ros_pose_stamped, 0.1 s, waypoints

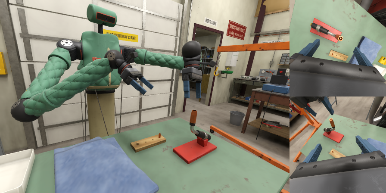R 751 130 1157, 54 61 -58, 75 -66 1, 110. L 839 322 1136, 31 -5 -95, 35 -92 17, 110. Camera 1272 -113 1276, -88 39 -26, 40 92 5
right_pose: {position: {x: 0.7506, y: 0.1303, z: 1.1571}, orientation: {x: -0.809, y: -0.368, z: -0.420, w: 0.184}}
right_gripper: {position: 0.1096}
left_pose: {position: {x: 0.8393, y: 0.3220, z: 1.1357}, orientation: {x: 0.969, y: 0.189, z: 0.147, w: 0.057}}
left_gripper: {position: 0.1100}

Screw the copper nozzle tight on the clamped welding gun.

right_pose: {position: {x: 0.7513, y: 0.1290, z: 1.1570}, orientation: {x: -0.809, y: -0.368, z: -0.420, w: 0.184}}
left_pose: {position: {x: 0.8223, y: 0.3302, z: 1.1400}, orientation: {x: 0.961, y: 0.187, z: 0.190, w: 0.073}}
